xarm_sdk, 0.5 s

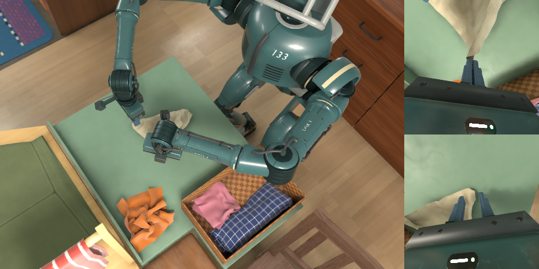R 518 -145 45, 0 7 -100, -1 -100 -7, 32. L 521 34 79, -1 -14 -99, -65 76 -10, 2. Base. Camera 734 437 1212, -28 -31 -91, -79 61 4
right.set_servo_cartesian([517.5, -144.5, 45.2, -176.0, 0.0, -0.3])
right.set_gripper_position(246)
left.set_servo_cartesian([520.6, 33.6, 78.8, -174.0, -5.6, -140.0])
left.set_gripper_position(16)
base.move(0.0, 0.0, 0.0)

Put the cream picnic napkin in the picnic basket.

right.set_servo_cartesian([516.7, -142.1, 27.9, -178.9, 0.0, -0.3])
left.set_servo_cartesian([520.8, 33.5, 78.9, -174.0, -5.6, -140.0])
left.set_gripper_position(0)
